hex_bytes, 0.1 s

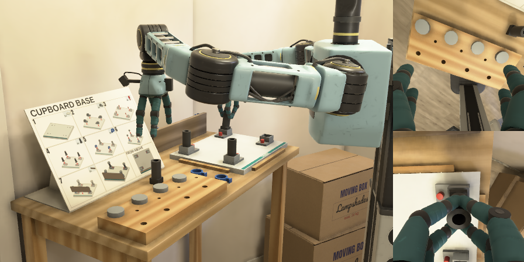R 125 440 1819, -9 100 -1, 56 6 82, 0, tips 20 -3 130, 19 6 131, -19 7 131, -19 -6 131. L -107 305 1145, 0 100 0, 23 0 97, 112, tips 19 66 131, 19 -66 131, -19 -66 131, -19 66 131. Base. Camera 512, 0 27 96, 100 0 0

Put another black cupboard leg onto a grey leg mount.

8037F68247DA7DB80EFFF800800800800800800800800800800800800800800800800800800000800800800800800800800800800800800800800800800
